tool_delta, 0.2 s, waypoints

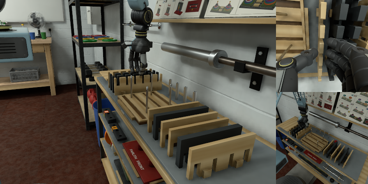R 10 250 1074, -3 100 9, -36 -10 93, 17, tips 0 -21 176, 30 19 178, 0 19 178, -30 19 178. Camera 389, 0 33 94, 100 -1 0

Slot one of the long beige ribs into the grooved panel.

R501499519500500500501t500500500i500501500m500501500r500501500
